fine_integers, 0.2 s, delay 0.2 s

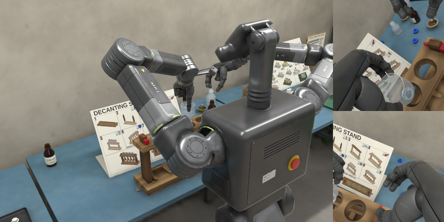R 439 -233 347, 0 42 -91, 100 0 0, 40, tips 15 19 124, 24 74 125, 6 74 125, -10 40 66, -22 39 59. L 430 -89 311, 0 0 -100, -86 51 0, 49, tips 15 -11 125, 24 -74 125, 6 -75 125, -10 -43 56, -22 -42 51. Base. Camera -555 648 910, 75 -48 -45, -56 -83 -4
43925,-23309,34720,-19755,-19867,-4434,3962,1538,1948,12419,2353,7425,12497,634,7395,12520,-998,3986,6584,-2166,3939,5908,43047,-8918,31145,15539,-27275,-33,4899,1480,-1080,12462,2402,-7447,12525,616,-7512,12528,-990,-4312,5563,-2187,-4215,5068,0,0,0

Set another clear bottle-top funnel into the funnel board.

43940,-23323,34699,-19756,-19861,-4434,3926,1551,1905,12415,2350,7431,12494,629,7377,12518,-1002,3977,6581,-2136,3936,5848,43329,-9066,27441,15502,-27209,-119,3361,1611,-2452,12348,2279,-6726,12411,558,-6773,12399,-1003,-4339,5552,-2150,-4215,5060,-6,20,1
